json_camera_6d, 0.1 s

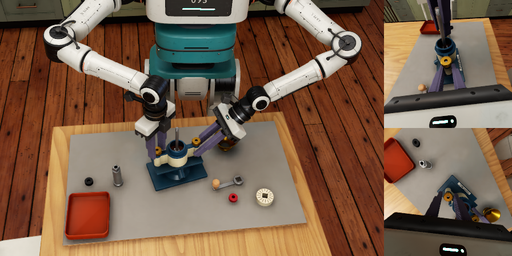R -109 68 1404, -3 66 75, 59 -60 55, 36. L 14 68 1472, -72 61 31, -34 -71 61, 22. Base. Camera 1254, 3 -66 -75
{"right": {"position": [-0.109, 0.068, 1.404], "rotation": [-0.808, -0.460, 0.368, 0.588, -0.596, 0.547], "gripper": 0.036}, "left": {"position": [0.014, 0.068, 1.472], "rotation": [-0.599, -0.338, -0.725, -0.340, -0.713, 0.614], "gripper": 0.022}, "base": [0.000, 0.000, 0.000]}

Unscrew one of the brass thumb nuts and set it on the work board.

{"right": {"position": [-0.109, 0.068, 1.404], "rotation": [-0.731, -0.529, 0.432, 0.682, -0.535, 0.498], "gripper": 0.000}, "left": {"position": [0.015, 0.068, 1.472], "rotation": [-0.597, -0.337, -0.728, -0.345, -0.712, 0.612], "gripper": 0.000}, "base": [0.000, 0.000, 0.000]}
